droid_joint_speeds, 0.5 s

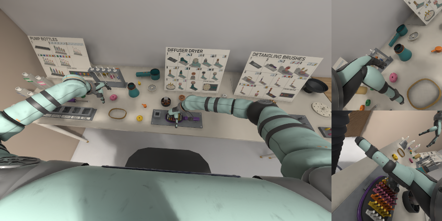R joints 56 30 -87 76 104 -36 -38, 404 -15 28, 0 0 -100, 2 100 0, 0, tips 104 16 35, 16 28 63, 5 29 62. L joints 17 71 -29 107 63 -61 55, 454 382 176, -1 0 -100, -100 2 1, 81, tips 13 10 103, 18 -89 104, 3 -89 105. Torso joints 359. Base. Camera 75 7 694, 50 3 -87, 7 -100 0

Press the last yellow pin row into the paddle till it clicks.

[-0.05, -0.07, 0.03, -0.13, 0.05, -0.02, -0.12, 0.99, 0.000, 0.000, 0.000, 0.000, 0.000, 0.000, -0.002, 0.004, 0.005, 0.02, -0.01, -0.01, -0.03, 0.01, 0.00, -0.02, 0.00, 0.000, 0.000, 0.000, 0.000, 0.000, 0.000, 0.000, 0.000, 0.000, -0.001, 0.000, 0.000, 0.000]
